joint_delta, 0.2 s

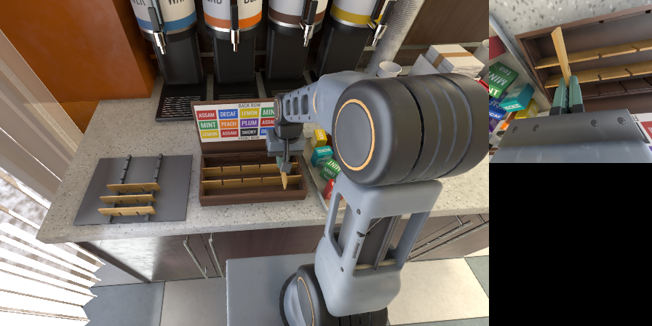R joints -3 12 120 0 51 3, 423 23 102, -5 0 -100, 0 100 0, 3. Torso joints 496. Base. Head -4 53. Camera 14 161 646, 60 -4 -80, -7 -100 0

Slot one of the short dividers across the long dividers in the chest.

R501506499496495500497 B500500500
